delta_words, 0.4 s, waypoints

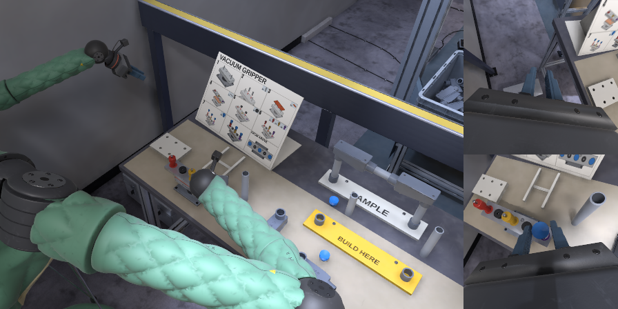R -60 1022 859, 6 73 68, 100 0 -9, 38. L -373 994 1404, 66 70 26, 37 -1 -93, 19. Camera 1153, 0 72 69, 100 0 0

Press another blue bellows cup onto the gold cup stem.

R up 5 away 1 tipaway 0 open 4 L right 0
